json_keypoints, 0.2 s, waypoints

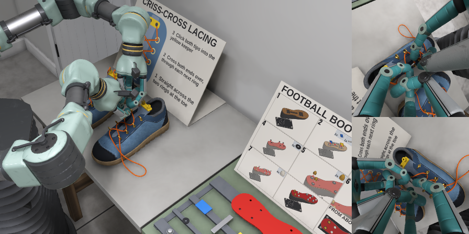R 511 49 148, 42 40 -81, -64 -50 -58, 18, tips 0 24 114, 12 7 147, -12 7 147. L 525 67 139, -15 -42 -89, -80 -47 36, 11, tips 0 -28 100, 5 -4 144, -5 -4 144. Base. Camera 533 -887 1000, 10 71 -70, 99 -14 0
{"right": {"points": [460.5, 0.5, 245.8, 523.5, 58.6, 159.6, 499.2, 39.4, 137.4], "thumb": [0.0, 24.1, 114.4], "index": [11.9, 6.7, 146.7], "middle": [-11.7, 6.6, 146.6]}, "left": {"points": [543.3, 118.0, 245.9, 512.2, 59.9, 144.4, 537.4, 74.8, 133.0], "thumb": [0.0, -28.2, 100.3], "index": [5.2, -4.0, 144.3], "middle": [-4.8, -4.3, 144.4]}, "base": [0.0, 0.0, 0.000]}

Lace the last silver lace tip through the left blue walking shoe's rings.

{"right": {"points": [460.5, 3.4, 233.8, 525.7, 62.8, 150.1, 501.6, 43.5, 126.6], "thumb": [0.0, 23.8, 113.7], "index": [12.5, 6.4, 146.2], "middle": [-12.1, 6.6, 146.5]}, "left": {"points": [542.7, 118.8, 245.4, 508.6, 58.1, 145.5, 541.7, 77.8, 130.7], "index": [-13.3, 0.3, 132.1], "middle": [14.5, -1.3, 132.1]}, "base": [0.0, 0.1, 0.000]}
